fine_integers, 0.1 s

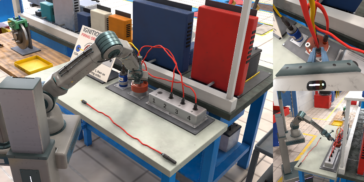R 519 -409 121, 70 -8 -71, -10 -100 2, 16. Base. Camera -1117 -479 983, 87 5 -49, 6 -100 1
51862,-40873,12139,28489,-1245,11738,1632,0,0,0

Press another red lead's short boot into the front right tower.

51861,-40885,12126,28476,-1242,11758,36,5,0,-3
